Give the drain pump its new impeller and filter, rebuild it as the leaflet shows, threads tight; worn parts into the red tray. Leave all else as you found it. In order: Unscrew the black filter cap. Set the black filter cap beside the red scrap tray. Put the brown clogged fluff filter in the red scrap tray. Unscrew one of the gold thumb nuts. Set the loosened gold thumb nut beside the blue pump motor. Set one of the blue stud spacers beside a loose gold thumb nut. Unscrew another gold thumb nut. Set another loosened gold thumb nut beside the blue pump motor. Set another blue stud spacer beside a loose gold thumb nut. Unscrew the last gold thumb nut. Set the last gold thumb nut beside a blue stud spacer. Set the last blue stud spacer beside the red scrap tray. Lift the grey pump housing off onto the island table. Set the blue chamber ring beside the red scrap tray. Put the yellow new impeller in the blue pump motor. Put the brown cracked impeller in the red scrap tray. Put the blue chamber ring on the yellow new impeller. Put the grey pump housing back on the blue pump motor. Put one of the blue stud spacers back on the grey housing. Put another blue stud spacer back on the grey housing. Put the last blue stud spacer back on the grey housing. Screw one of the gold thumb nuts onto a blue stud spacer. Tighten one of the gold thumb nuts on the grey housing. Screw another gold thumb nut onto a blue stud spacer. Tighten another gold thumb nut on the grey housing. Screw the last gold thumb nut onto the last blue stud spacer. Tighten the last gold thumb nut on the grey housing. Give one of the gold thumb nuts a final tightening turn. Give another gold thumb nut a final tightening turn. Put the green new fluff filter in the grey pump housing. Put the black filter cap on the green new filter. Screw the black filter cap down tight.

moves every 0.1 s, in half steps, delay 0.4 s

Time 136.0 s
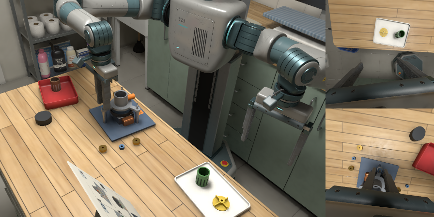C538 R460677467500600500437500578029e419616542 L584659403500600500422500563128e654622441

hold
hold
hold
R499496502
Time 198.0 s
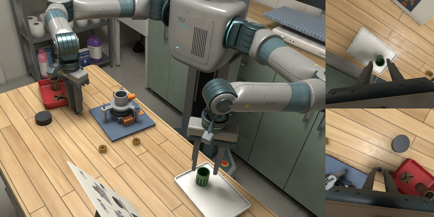C538 R431693483500600500419500559030e405628564 L544682403500600500402500520052e625623428

R499510502
hold
hold
hold
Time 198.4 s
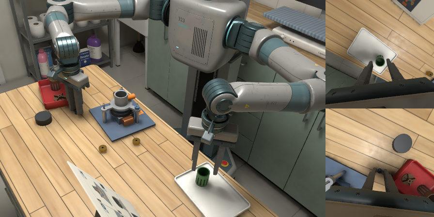C538 R431697482500600500419500559030e405630564 L544682403500600500402500520052e625623428

R501498503500500500470
hold
hold
hold
R502486501500498500500
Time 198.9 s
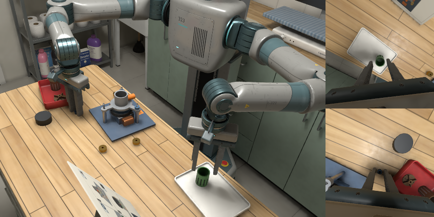C538 R430698482500600500419500559030e405631564 L544682403500600500402500520052e625623428

R504466499500494500500e504478495
R515434494500486500500
R532406485499478502500
R557392475500472500500
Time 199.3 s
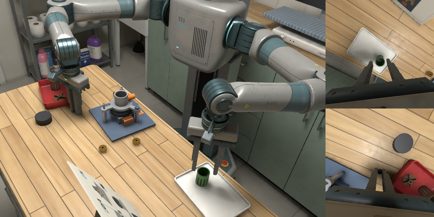C538 R431698482500600500419500559017e405631563 L544682403500600500402500520052e625623428

R575390464500470500500
R590400456500468500500
R600412453500468500500
R598430452500472500500
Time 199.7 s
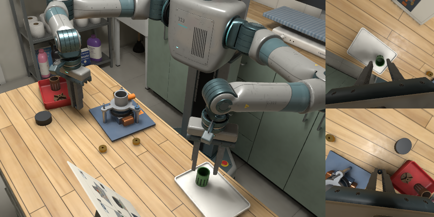C538 R433687481500600500415500552017e406626562 L544682403500600500402500520052e625623428

R587450459500476500500
R568472468500482500500
R546490482
R527500490
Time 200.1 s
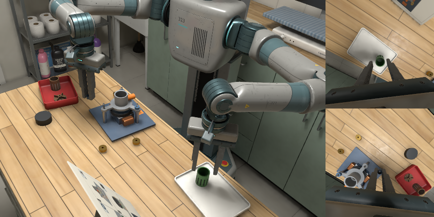C538 R448671473500600500407500536017e413617552 L544682403500600500402500520052e625623428

R511502497
hold
hold
hold
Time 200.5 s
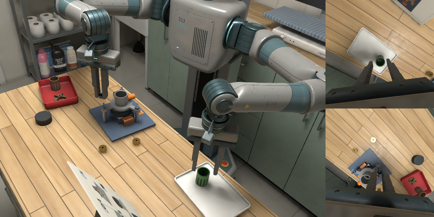C538 R459667468500600501404499527017e420613542 L544682403500600500402500520052e624623428

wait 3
R501512504498500499500e497504501
R501524504
R501536504
R501540504
R499542504
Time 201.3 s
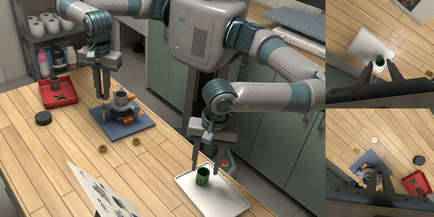C538 R460667467500600500404500527017e421613541 L544682403500600500402500520052e625623428

R499540504
R499532502
R501522503
R501512503
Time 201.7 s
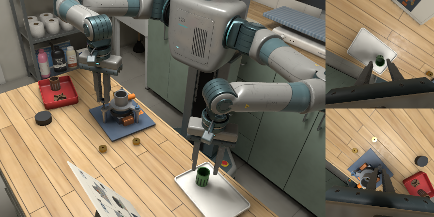C538 R460672467500600500404500527017e420615542 L544682403500600500402500520052e625623428

hold
hold
hold
hold
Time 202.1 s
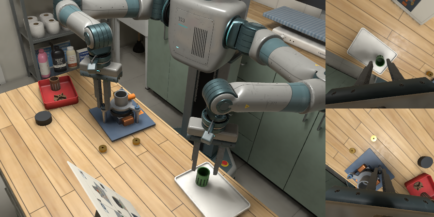C538 R460678467500600500404500527017e419619542 L544682403500600500402500520052e625623428

R499500504500500500513
hold
hold
hold
R501488503
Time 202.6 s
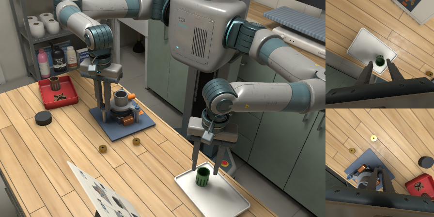C538 R460679467500600500404500527017e419619542 L544682403500600500402500520052e625623428

R501470503
R509450497500496500509
R524432485500492500500
R550444464500484500500
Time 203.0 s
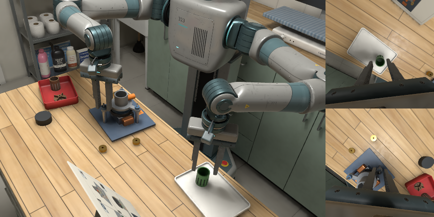C538 R460679468500600500404500527030e419619542 L544682403500600500402500520052e625623428

R581472440500478500500
R603514425500474500500
R611548419500472500500
R603574425498472499500
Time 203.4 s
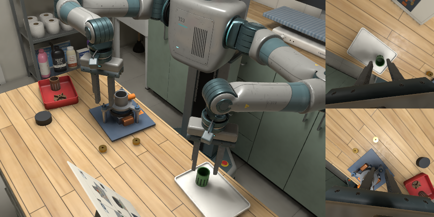C538 R462671466500600500403500524039e420616541 L544682403500600500402500520052e625623428

R589588435498472499500
R569588451498476499500
R546576469498482499500
R525556483498488499500
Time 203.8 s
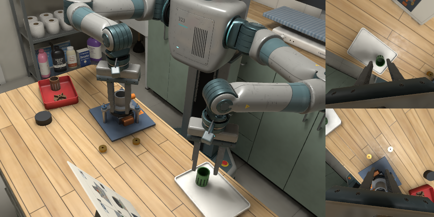C538 R478674454500600501401500510039e432615528 L544682403500600500402500520052e625623428

R511536493
R504522499
R502514501
R501510503
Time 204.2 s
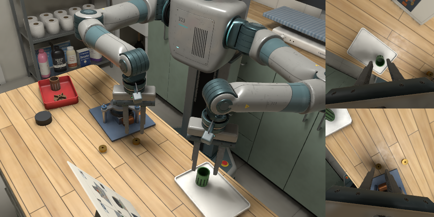C538 R489687446500600501400500497039e443624518 L544682403500600500402500520052e624623428

hold
hold
hold
hold
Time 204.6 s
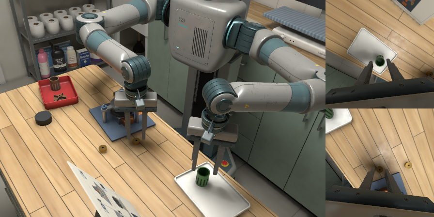C538 R490692445501600500400501495039e444627517 L544682403500600500402500520052e624623428

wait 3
R499516502
R499530502499500502500
R499534504
R501524503
hold
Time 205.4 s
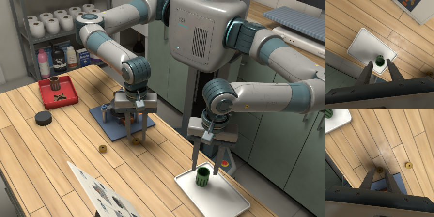C538 R490692445501600500400501495039e444627517 L544682403500600500402500520052e624623428

R499504502498500499461
hold
hold
hold
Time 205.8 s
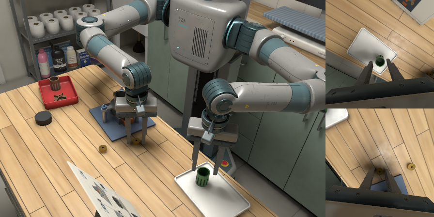C538 R490697445500600500400500495039e444630517 L544682403500600500402500520052e624623428

R501494504500498500500
R500474506500492500500
R500446513500484500500
R498408531500474500500
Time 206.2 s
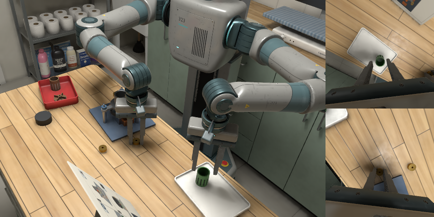C538 R490698445500600500400500495025e444630517 L544682403500600500402500520052e624623428

R499384552500466500500e477428526
R499376578500460500500e465428537
R498382594500458500500e458432545
R498404601502460501500
